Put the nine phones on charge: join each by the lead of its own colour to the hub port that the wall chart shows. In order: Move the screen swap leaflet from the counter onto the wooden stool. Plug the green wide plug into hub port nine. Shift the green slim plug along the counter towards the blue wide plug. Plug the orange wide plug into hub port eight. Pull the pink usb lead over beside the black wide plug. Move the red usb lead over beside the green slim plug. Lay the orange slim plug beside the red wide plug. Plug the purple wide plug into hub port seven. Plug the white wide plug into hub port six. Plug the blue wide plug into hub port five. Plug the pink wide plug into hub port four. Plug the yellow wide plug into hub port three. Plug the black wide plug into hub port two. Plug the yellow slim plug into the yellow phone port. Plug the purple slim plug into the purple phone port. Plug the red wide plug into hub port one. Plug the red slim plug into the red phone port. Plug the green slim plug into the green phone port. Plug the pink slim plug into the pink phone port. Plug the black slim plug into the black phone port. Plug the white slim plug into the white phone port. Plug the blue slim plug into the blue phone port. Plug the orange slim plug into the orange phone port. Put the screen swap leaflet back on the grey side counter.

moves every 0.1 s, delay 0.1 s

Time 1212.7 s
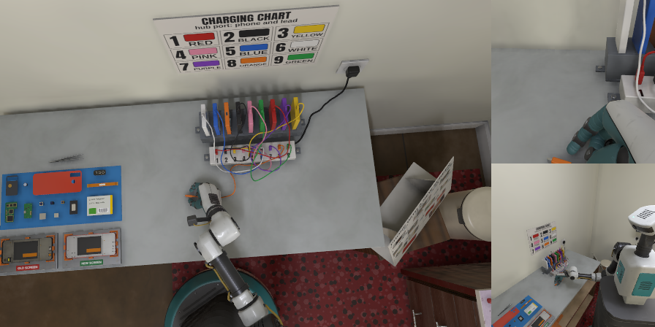C580 R452814276438579505509500600011t515529624i515565625m506544575r490540566l478539559e511773175

hold
Rt499500500
Rt499505500i500495500
hold
Rt499506500
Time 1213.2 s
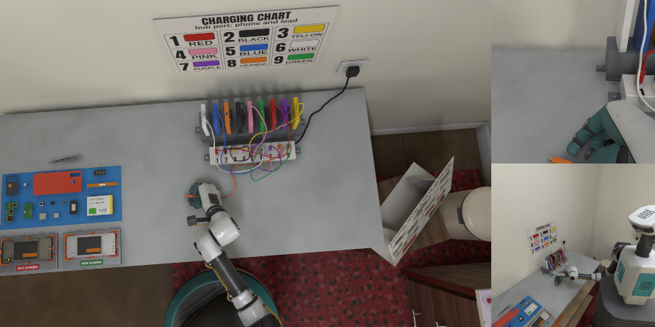C580 R452814276438579505509500600008t516530625i515563626m506544575r490540566l478539559e510773175

Rt499506500i501494500
Rt499506500
Rt499506499i501495500
Rt498507499i500494500
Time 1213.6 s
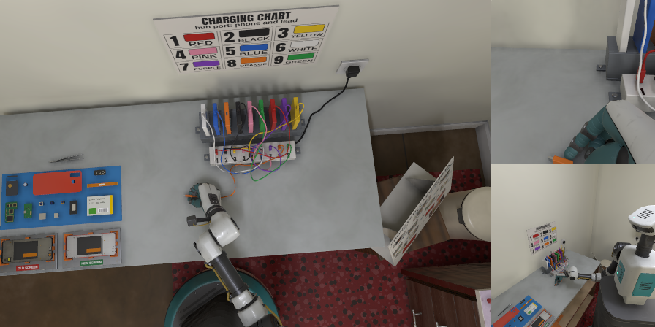C580 R452814276438579505509500600000t517535625i516557626m506544575r490540566l478539559e510773175

Rt498504499
Rt499510497i501492497m500500499r500500499
Rt500518493i503484492m500500497r500500497l500500498
Rt501526489i504479489l501500497
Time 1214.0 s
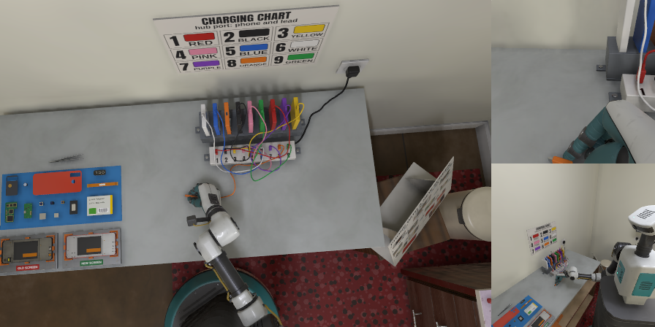C580 R452814276438578505509500600000t517536625i516553626m506544574r490540565l478539559e510773175

Rm500500497r500500497
Rt501525490i505476489m500500497r500500497l501501498
Rm500500497l501500498
Ri504476489m500500497r500500497l500500498
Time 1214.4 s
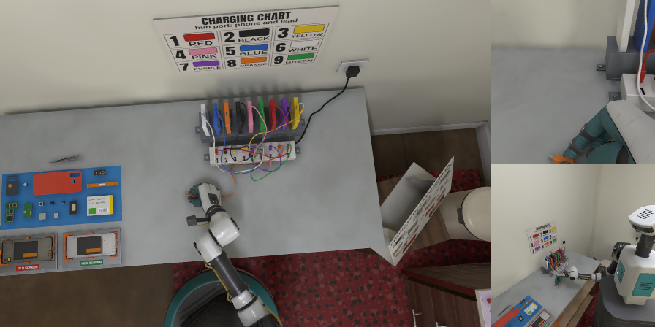C580 R452814276438579505509500600000t517539624i516555626m506544570r490540561l479540556e510773175

hold
Rm500500497r500501497l500500498
hold
Rm500500497r500501498l500501498
R500501499
R500498499m500500497r499501499
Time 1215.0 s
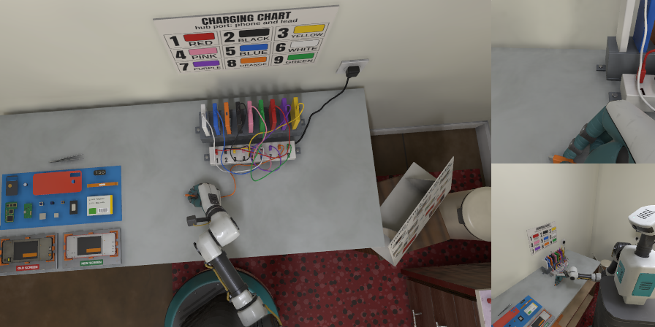C580 R452814276438579505509500600000t517539625i516555626m506544566r490541558l479540553e510773175

R500495500t501520492i504479491m500501498l500501499
R499491500t500514495i502485494r500501499
R499489499t500511496i502487495r500501499l500501499
R499487499r500501499
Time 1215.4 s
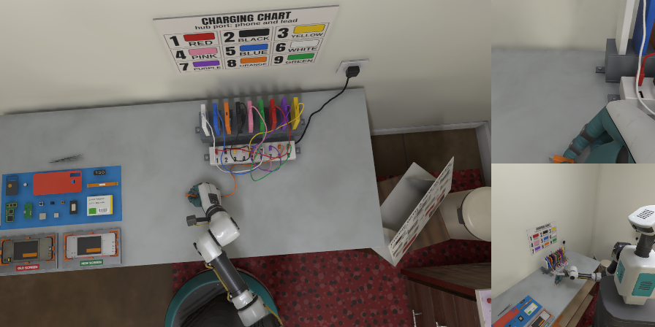C580 R452812276438579505509500600000t516539625i516555626m506545563r490542557l478541552e511773175

R500488499r500501499
R500492500
hold
hold
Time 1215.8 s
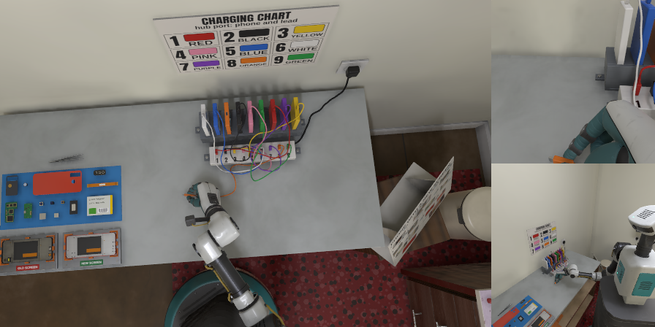C580 R452808276439579505509500600000t516538625i516555626m506545563r490543556l478542551e512772175

hold
R500493501505497497500
R502484504510493494500
R504473507515489491500
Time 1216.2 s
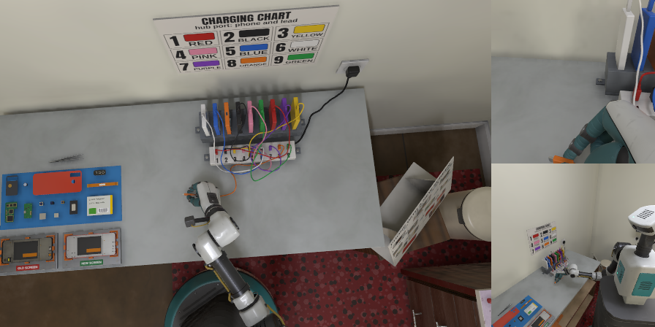C580 R453805277440580507506496600000t516538625i516555626m506545563r490543556l478542551e512772175

R506465509519487489500
R509460511522484486500
R512458513524483483500
R515459514525482482500
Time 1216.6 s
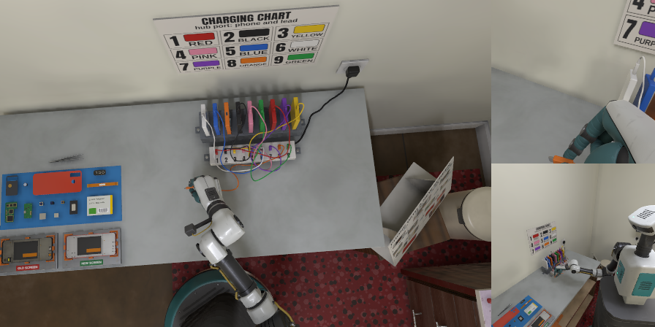C580 R457790282453586520483469594000t516538625i516555626m506545563r490543556l478542551e518771178

R517463514524482482500t501514496i502486495
R519466514524482481500t502516495i503484494
R520467514524482480500t501513496i502487495
R520470514523483479500t501513496i503486495
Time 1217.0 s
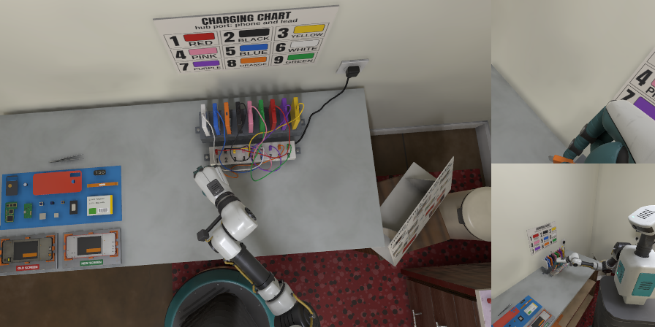C580 R466773289472586543445449566000t517538625i516555626m506545563r490543556l478542551e535762187

R520471515523484479500t501515495i503483494
R520472517524484479500t501513496i503486495
R519475517523484479500
R519479519523485479500t501512496i501487495
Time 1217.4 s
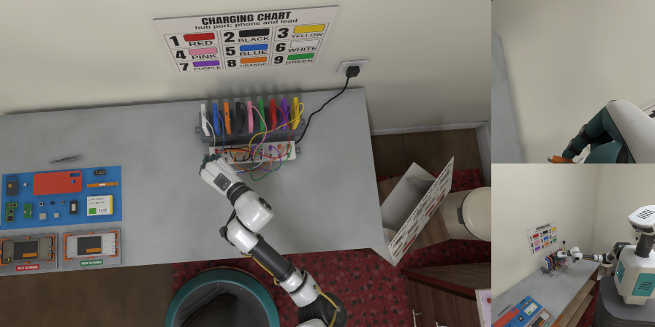C580 R475760297484574565417454532000t517538625i518554626m506545563r490543556l478542551e548749194

R520483522524486478500
R518490526525487478500t501514495i500486494
R515496529525489478500t501513496i501487495
R509504531524491479500
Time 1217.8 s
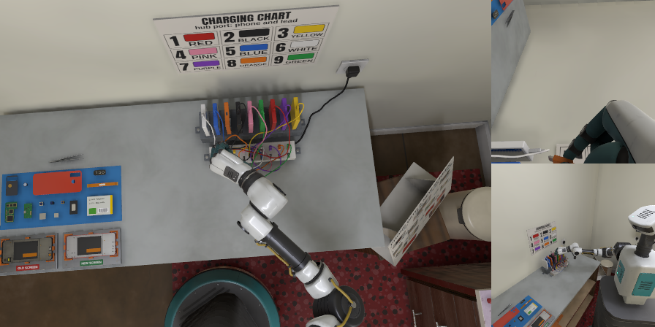C580 R483755307490555583404474506000t517538625i516555626m506545563r490543556l478542551e553741199

R503511532520493482500
R499516538513495488500
R496519544504498494500t502515495i503485494
R495519538493499497500t501517494i503483493
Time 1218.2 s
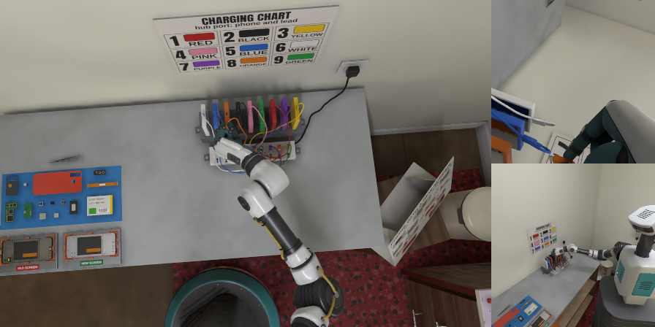C580 R485759323492536593400495493000t517538625i516555626m506545563r490543556l478542551e543746204

R496518526484500498500t502519493i504480492
R498513515483500499500t502522492i504479491
R498510510487500499500t501525490i505477490
R499506505493500499500t500523490i504478490
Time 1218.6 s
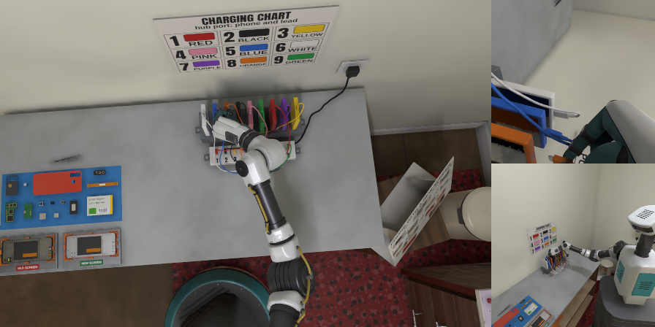C580 R484766333492553584400495494000t517538625i516554626m506545563r490543556l478542551e526744217

Rt500516494i503484494
Rt500513496i502487496
hold
hold
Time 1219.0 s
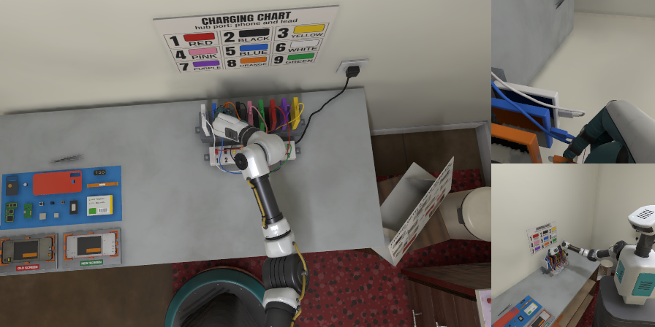C580 R484767334493557582400496494000t516539625i516555627m506545563r490543556l478542551e522742219

hold
R501504498498499502500t501516495i503483494
R503507498497499503500t501523491i504477490r500500501
R503505499498499503500t501524491i504476490
